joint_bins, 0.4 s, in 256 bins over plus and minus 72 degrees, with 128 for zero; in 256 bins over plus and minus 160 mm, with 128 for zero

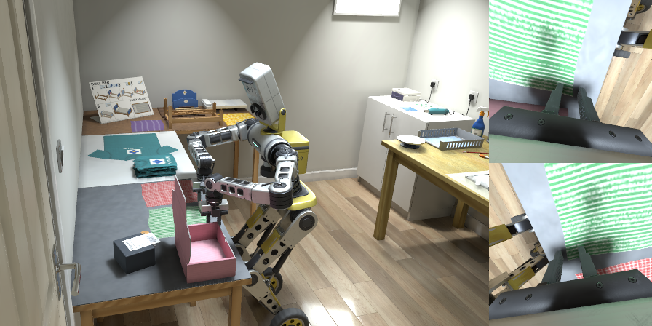R joints 79 6 -86 96 -101 94 3, 365 53 18, 0 0 -100, 100 -6 0, 30. L joints 82 67 -90 119 -96 85 -41, 374 272 17, 0 0 -100, -100 6 0, 29. Torso joints 296. Base. Camera 765 1812 955, -29 -88 -38, -95 30 4

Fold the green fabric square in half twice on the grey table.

127 128 127 127 127 127 127 70 126 128 127 127 127 126 128 67 128 128 128 128
